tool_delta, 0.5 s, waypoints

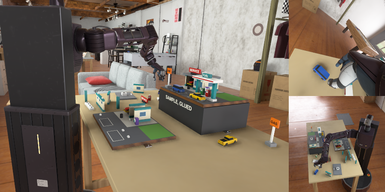R 107 233 1397, -1 100 0, 99 1 -16, 26, tips 13 13 104, 12 66 105, 5 36 62, -8 34 55, -18 33 50. Base. Camera 1187, 1 25 97, 100 -3 0

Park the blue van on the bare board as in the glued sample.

R510525535500500511500t500499500i500501500m500500499r500500500l500500500
